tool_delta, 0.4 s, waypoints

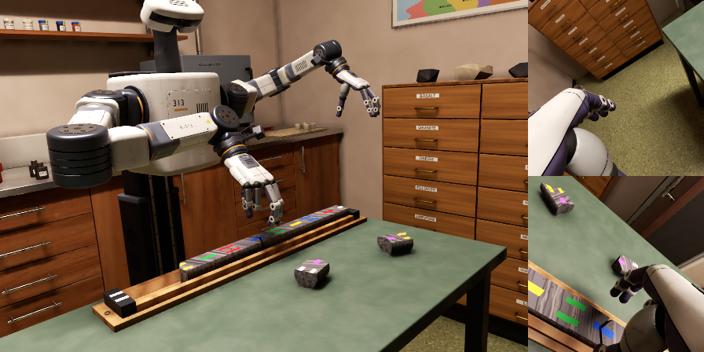R -23 274 878, 0 100 -1, 68 0 -74, 62, tips 15 8 125, 24 85 126, 6 85 125, -10 40 66, -22 39 60. L 284 100 1344, 0 100 0, -78 0 63, 96, tips 15 12 123, 21 -106 124, 4 -106 125, -13 -107 122, -28 -104 102. Base. Camera 366, -1 21 98, 100 6 0

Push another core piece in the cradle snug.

R515499550501501500499t500500500i500500500m500500500r500500500l500500500 L501501500 B500500500
